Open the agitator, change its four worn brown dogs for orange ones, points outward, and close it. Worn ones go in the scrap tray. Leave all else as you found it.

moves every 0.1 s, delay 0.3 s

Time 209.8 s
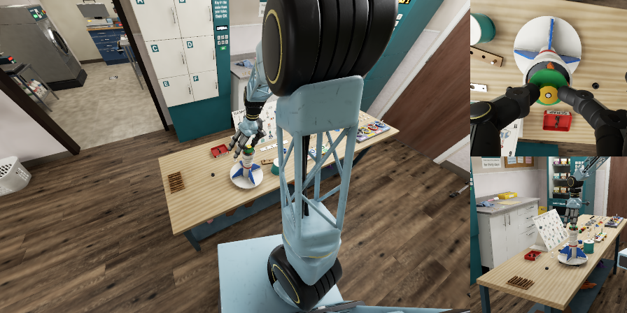C547 R519646405499600499410499457021t500477675i530601674m500521678r470604673e525512310

R501499503500545500500
R502500503500545500500r500498501e485503499
R502500503500547500500
R502499503500547500500
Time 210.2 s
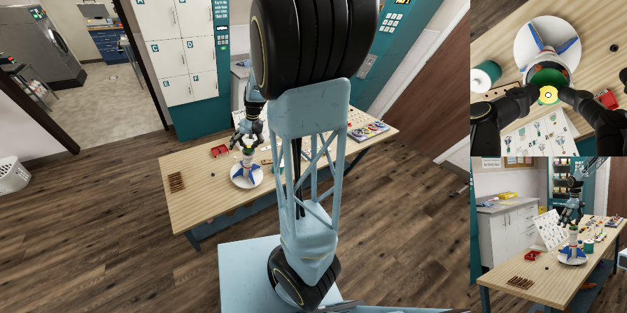C547 R518646405499600500403499522021t500477676i530595676m500521678r470602673e520512309

R503499503500547499500
R503499502500547499500e481505498
R503500502500547500500
R502500501500547500500
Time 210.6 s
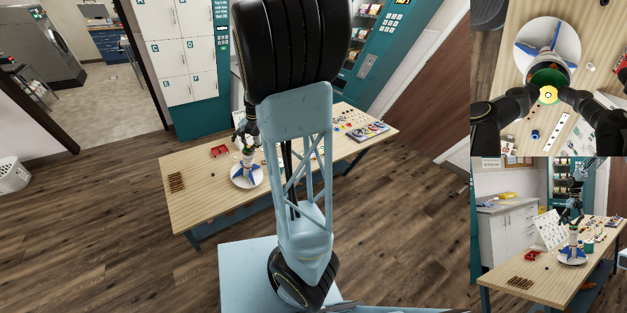C547 R518646405499600500432499573021t500477676i530594676m500521678r470601674e515513309

R502499501500548500500e478507498
R502499501500549500500
R502500501500549499500
R502500500500549500500
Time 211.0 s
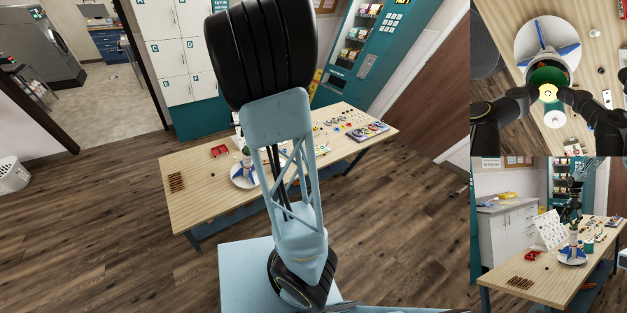C547 R519646406500600501502499600020t500476676i530594676m500520677r470601674e507516308

R502499500500549500500e471514499
R502499500500550500500
R501499500500551499500
R501499500500552500500
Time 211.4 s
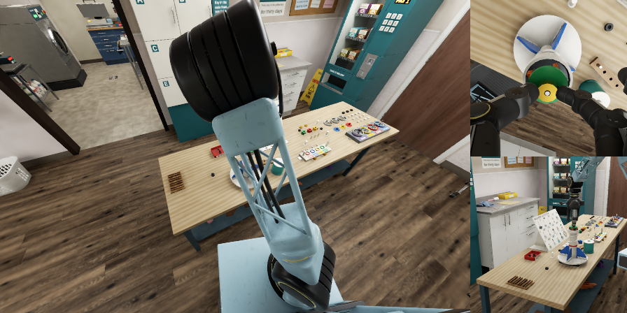C547 R519646406500600501568499574020t500476676i530594676m500519677r470601674e497519307

R501499500500551500500e466522503
R501499500499550500500
R501499500499549500500
R501499500500549500500e470526504
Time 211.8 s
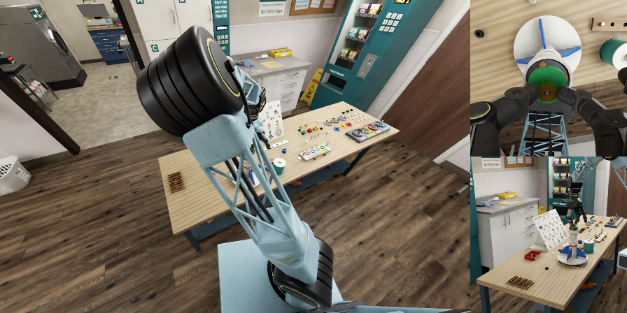C547 R519646405501600500600499508020t500476676i530594676m500519677r470601674e484526307

R500499500500548500500
R500499500500548500500
R500499500500549500500e474529506
R500499500500548500500
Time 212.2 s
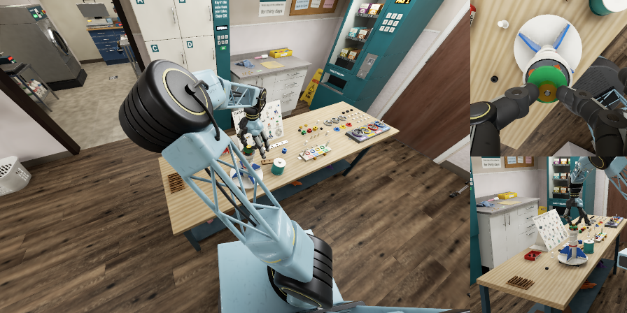C547 R519647405500600499579499439020t500476676i530594676m500519677r470600674e470537309

R500499500500547500500
R500499500500546501500t500507498m500490497r500499500e480528508
R499499500499546501500t500499500m500499500r500501500
R499499500499541500500m500500499r500501500
